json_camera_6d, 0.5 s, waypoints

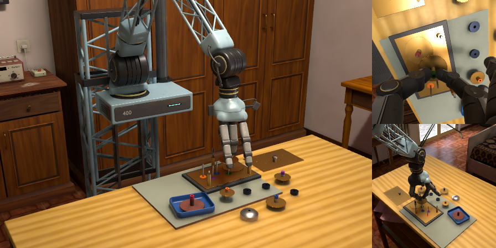R 135 83 1469, 3 96 29, 22 28 -93, 5, tips 0 -16 176, 30 98 175, 0 12 178, -30 101 175. Camera 699, -1 -94 -35
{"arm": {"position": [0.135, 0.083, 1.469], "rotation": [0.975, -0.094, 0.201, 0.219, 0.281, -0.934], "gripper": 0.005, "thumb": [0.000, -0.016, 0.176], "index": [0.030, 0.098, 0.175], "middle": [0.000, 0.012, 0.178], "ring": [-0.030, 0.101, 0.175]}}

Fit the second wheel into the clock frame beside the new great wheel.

{"arm": {"position": [0.135, 0.106, 1.477], "rotation": [0.975, -0.094, 0.201, 0.220, 0.280, -0.935], "gripper": 0.000, "thumb": [0.000, -0.006, 0.172], "index": [0.030, 0.099, 0.175], "middle": [0.000, -0.003, 0.171], "ring": [-0.030, 0.107, 0.170]}}
